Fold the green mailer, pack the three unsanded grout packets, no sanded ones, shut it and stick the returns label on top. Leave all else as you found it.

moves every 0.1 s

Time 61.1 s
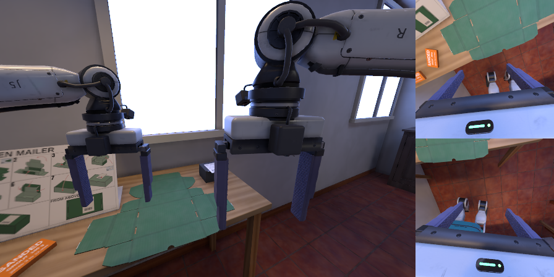C513 R522547299500600500599500512128e591493272 L445556323500600500599500511128e402502264 E493513

hold
B503500496
B512500485
B524499470
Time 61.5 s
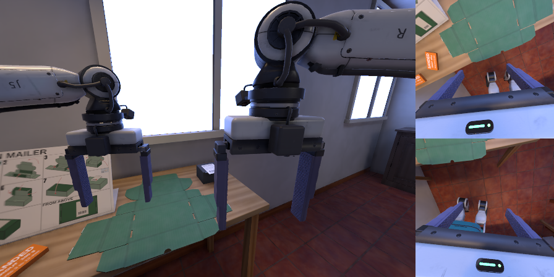C513 R522547299500600500599500512128e591493272 L446556323500600500599500511128e401502262 E493513

R501501502 L501501502 B535499456
B544498445
L501500501 B550497436
B555496431
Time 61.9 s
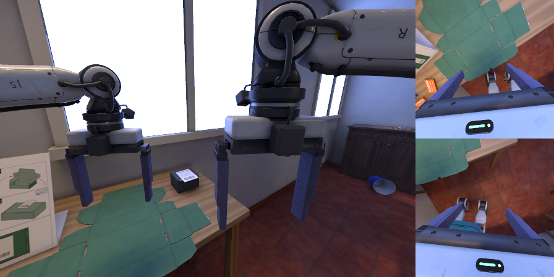C513 R523547299500600500599500512128e590493271 L446556323500600500599500512128e401502258 E493513

B556496429
R501500500 B555497430
L501500500 B552497434
B546497441
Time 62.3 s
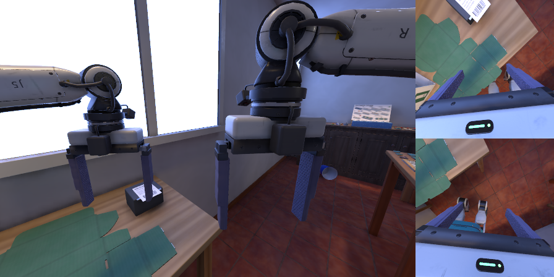C513 R523547299500600500599500512128e591493271 L446556323500600500599500511128e401502259 E493513

L500500500 B538498451
B527499464
R499499499 L499499498 B516500479
L499499498 B506500494
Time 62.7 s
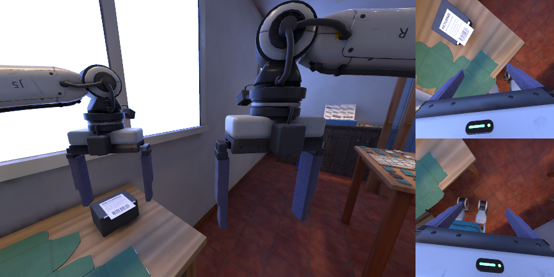C513 R523547299500600500599501512128e592493272 L446556323500600499599500511128e402502263 E493513

R499500499 L499499498 B500500507
R499500499 L499500499 B499500519
B500500530
R499500501 L498501500 B500500540
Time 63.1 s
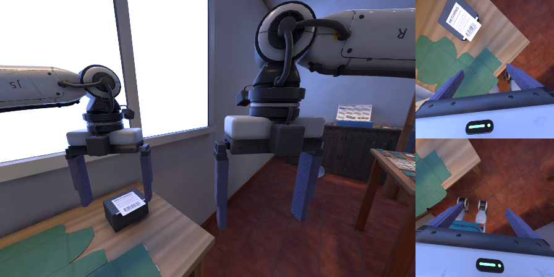C513 R522547299500600500599500512128e592493271 L446556323500600500599500511128e403502265 E493513

B500500549
B500500557
R499500500 B501500564
B501500570
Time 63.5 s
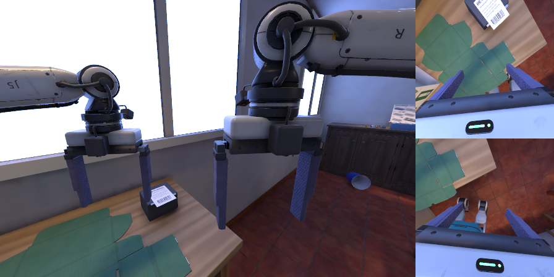C513 R522547299500600500599500512128e593493270 L445556323500600500599500511128e403502266 E493513

B500500575
B500500577
L499499499 B500500578
B500500577
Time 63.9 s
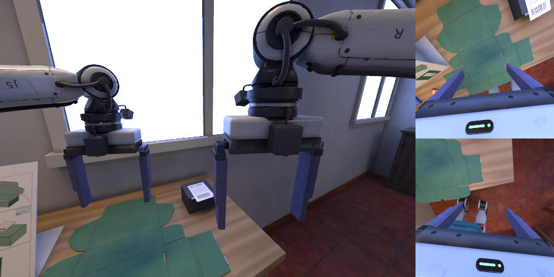C513 R522547299500600500599500512128e593493269 L445556323500600500599500512128e403502266 E493513

L500500500 B500500575
B500500571
B500500565
B500500558
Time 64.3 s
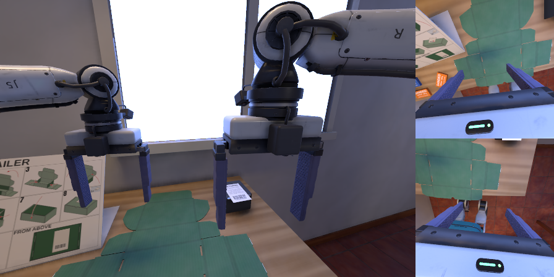C513 R522547299500600500599500512128e593493270 L445556323500600500599500511128e402502266 E493513

B500500550
B500500540
L501500500 B500500530
R501500500 B500500519
